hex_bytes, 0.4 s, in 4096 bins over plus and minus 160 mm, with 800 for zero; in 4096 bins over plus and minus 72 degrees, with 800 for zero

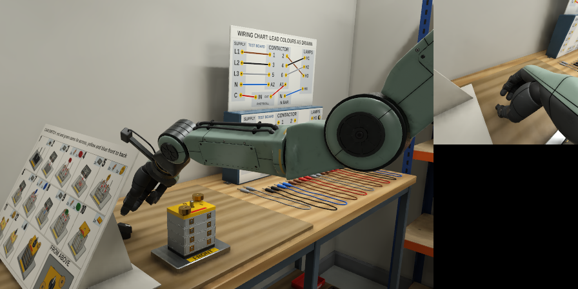R -203 305 801, -57 82 3, 8 2 100, 24, tips 19 35 148, 31 78 150, 8 78 150, -13 48 80. Base. Camera 399, 0 19 98, 100 -2 0

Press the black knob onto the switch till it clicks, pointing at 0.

7BF801859800800800CA1800800800800800800800800800800800800800800800
